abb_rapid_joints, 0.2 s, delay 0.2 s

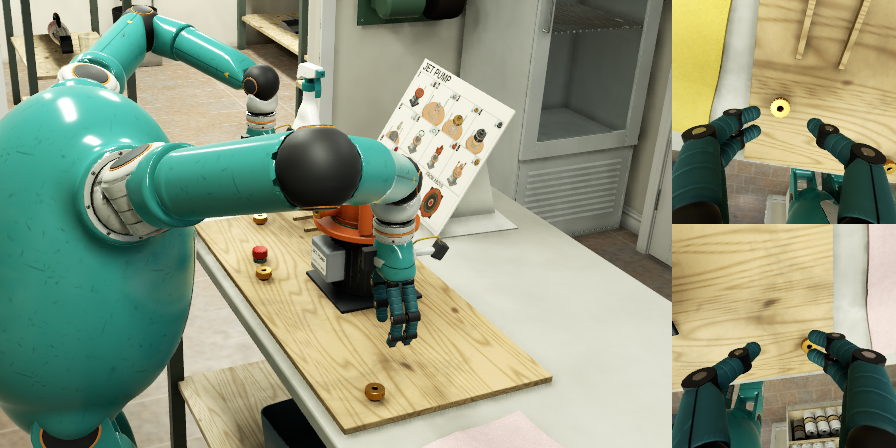R joints 127 93 -123 127 100 -66 146, 365 -323 107, 3 0 -100, -11 -99 0, 52, tips 0 -35 145, 12 34 147, -12 34 146. L joints 88 84 -79 124 -86 77 -21, 381 272 79, 0 -1 -100, 16 -99 1, 51, tips 0 35 145, 12 -34 146, -12 -34 146. Torso joints 473. Base. Camera -228 -1359 813, 39 82 -42, 91 -42 4
T_ROB_R: MoveAbsJ [126.6,92.8,-123.5,126.5,99.9,-65.6,145.8], vmax, fine, tool0;
T_ROB_R: g_MoveTo 52.0;
T_ROB_R: Set_thumb [0.0,-34.9,145.2];
T_ROB_R: Set_index [11.5,34.5,146.8];
T_ROB_R: Set_middle [-11.5,34.0,146.2];
T_ROB_L: MoveAbsJ [87.7,83.7,-79.1,124.0,-85.9,77.1,-21.5], vmax, fine, tool0;
T_ROB_L: g_MoveTo 51.2;
T_ROB_L: Set_thumb [0.0,34.5,145.2];
T_ROB_L: Set_index [11.5,-33.7,146.4];
T_ROB_L: Set_middle [-11.5,-33.8,146.3];
Set_torso [472.7];
Set_base [0.0,0.0,0.0];

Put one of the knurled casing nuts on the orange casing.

T_ROB_R: MoveAbsJ [123.1,101.4,-126.2,130.7,94.3,-65.8,143.0], vmax, fine, tool0;
T_ROB_R: g_MoveTo 52.3;
T_ROB_R: Set_thumb [0.0,-35.2,145.1];
T_ROB_R: Set_index [11.5,33.5,146.4];
T_ROB_R: Set_middle [-11.5,34.9,146.1];
T_ROB_L: MoveAbsJ [87.8,83.6,-79.3,123.6,-86.3,77.6,-21.6], vmax, fine, tool0;
T_ROB_L: g_MoveTo 51.9;
T_ROB_L: Set_thumb [0.0,35.5,145.2];
T_ROB_L: Set_index [11.5,-33.8,146.3];
T_ROB_L: Set_middle [-11.5,-34.0,146.2];
